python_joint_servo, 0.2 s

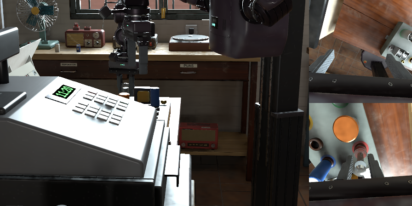R joints 107 40 -120 113 -67 5 107, 426 -164 127, -1 1 -100, 81 -59 -1, 31. L joints -35 143 34 96 -70 38 134, 507 300 314, 0 0 -100, -2 -100 0, 110. Torso joints 807. Base. Camera 852 1580 561, -28 -92 -26, -96 29 0
right.servo_j([1.869, 0.695, -2.099, 1.975, -1.171, 0.087, 1.867])
right.gripper.move(0.031)
left.servo_j([-0.618, 2.488, 0.592, 1.676, -1.216, 0.668, 2.331])
left.gripper.move(0.110)
torso.move(0.807)
base.move(0.000, 0.000, 0.000)

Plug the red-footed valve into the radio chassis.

right.servo_j([1.855, 0.692, -2.106, 1.968, -1.159, 0.074, 1.862])
right.gripper.move(0.019)
left.servo_j([-0.619, 2.491, 0.592, 1.672, -1.216, 0.671, 2.330])
